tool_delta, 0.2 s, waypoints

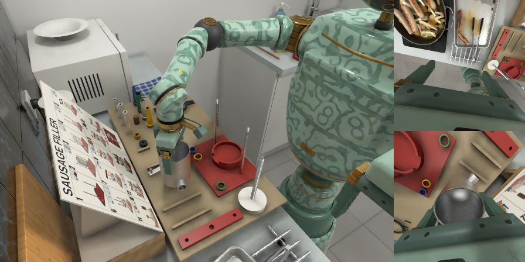R -68 545 491, 0 100 0, -24 0 -97, 90. L 225 318 137, 0 100 0, -48 0 87, 110. Base. Camera 730, -1 67 74, 100 1 0

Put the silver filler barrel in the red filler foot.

R528474468500500538489 L499500500500500500500 B500500500
